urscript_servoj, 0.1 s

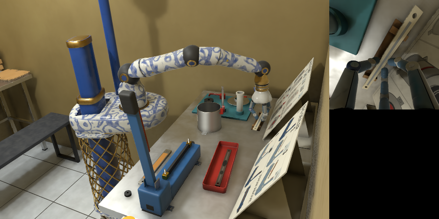R joints 14 68 32 50 -34 66 34, 700 -15 828, 4 -2 -100, 93 -36 5, 21, tips 0 -20 147, 14 10 145, -14 10 145. Torso joints 513. Base. Camera 476 -1286 1533, -17 88 -45, 98 15 -10
servoj([0.2373, 1.1940, 0.5590, 0.8716, -0.5888, 1.1557, 0.5900])
rq_move(218)
set_thumb([0.000, -0.020, 0.147])
set_index([0.014, 0.010, 0.145])
set_middle([-0.014, 0.010, 0.145])
set_torso([0.513])
set_base([0.000, 0.000, 0.0000])

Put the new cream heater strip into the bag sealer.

servoj([0.2367, 1.1953, 0.5589, 0.8694, -0.5888, 1.1566, 0.5895])
rq_move(252)
set_thumb([0.000, -0.012, 0.145])
set_index([0.008, 0.005, 0.143])
set_middle([-0.008, 0.005, 0.143])
set_base([0.000, 0.000, -0.0002])
